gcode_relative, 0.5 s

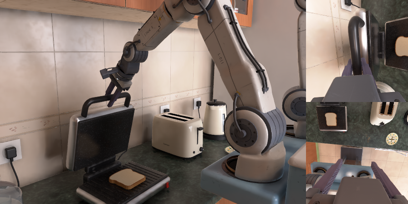R 545 -103 1464, 0 0 -100, 0 -100 0, 80. L 845 172 1251, 66 -1 -75, -75 -6 -66, 22. Camera 67 736 1439, 68 -71 -20, -72 -69 0

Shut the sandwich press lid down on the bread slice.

T1 G91 G1 X0.0 Y-0.1 Z0.0
T2 G91 G1 X-103.7 Y-7.5 Z-54.9 A-0.7 B12.6 C0.2 S0.0
